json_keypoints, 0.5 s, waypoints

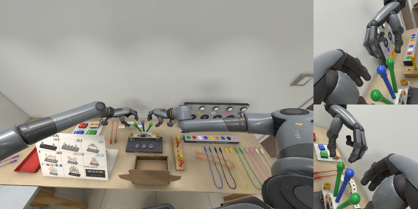R 551 -65 255, 7 37 -93, 77 57 28, 43, tips 16 17 123, 26 77 124, 6 77 125, -13 41 66. L 577 69 256, -8 -37 -93, -48 83 -29, 44, tips 17 -17 124, 26 -77 125, 6 -77 125, -13 -41 66. Base. Camera 133 -14 782, 73 -13 -67, -17 -99 0
{"right": {"points": [542.9, -109.1, 366.6, 526.4, -82.9, 246.4, 575.2, -46.6, 264.4], "thumb": [16.5, 17.1, 123.3], "index": [26.3, 76.9, 124.5], "middle": [5.6, 77.3, 124.6], "ring": [-13.1, 40.6, 66.4]}, "left": {"points": [586.0, 112.8, 367.7, 561.1, 95.3, 247.3, 592.0, 42.4, 265.6], "thumb": [16.8, -16.7, 123.5], "index": [26.3, -77.3, 125.0], "middle": [5.6, -76.9, 124.6], "ring": [-13.1, -40.6, 66.2]}, "base": [0.0, 0.0, 0.000]}

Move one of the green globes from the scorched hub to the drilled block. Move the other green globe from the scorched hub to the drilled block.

{"right": {"points": [541.6, -97.6, 351.7, 534.8, -66.4, 234.2, 566.3, -42.5, 245.9], "thumb": [16.5, 29.1, 123.3], "index": [25.2, 65.4, 124.5], "middle": [5.6, 64.8, 124.6], "ring": [-13.3, 40.6, 66.5]}, "left": {"points": [581.7, 105.0, 351.7, 563.4, 77.9, 234.5, 583.0, 44.6, 246.0], "thumb": [16.8, -29.3, 123.5], "index": [25.2, -63.5, 125.0], "middle": [5.6, -64.2, 124.6], "ring": [-13.3, -40.5, 66.3]}}
